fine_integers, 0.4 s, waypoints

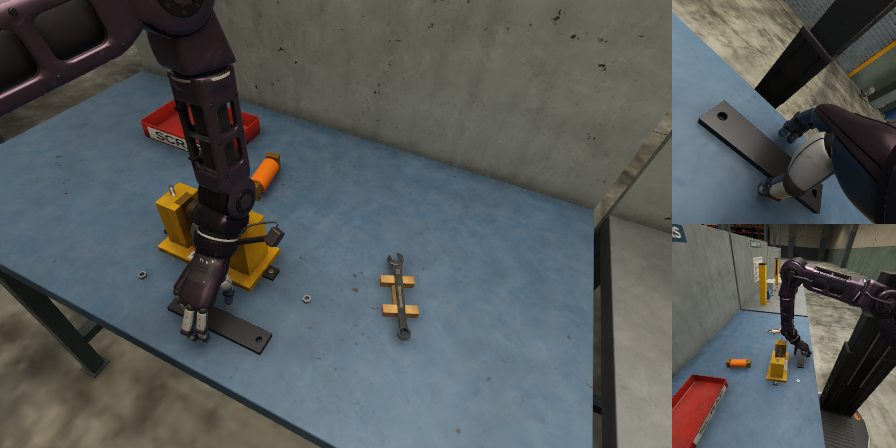R -20 -386 22, 0 0 -100, -16 99 0, 56, tips 13 5 104, 20 74 106, 5 74 105, -8 34 56, -18 33 50. Base. Camera -326 -208 573, 34 -60 -72, -84 -54 5
-2046,-38594,2161,-2524,31272,-54,5629,1277,492,10449,1999,7365,10555,466,7396,10511,-817,3368,5563,-1799,3289,5002,0,0,0

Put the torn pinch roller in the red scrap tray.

1123,-41027,13162,-2450,31285,-95,5629,1287,449,10454,1995,7386,10561,550,7401,10549,-820,3361,5555,-1779,3292,5015,2,4,2
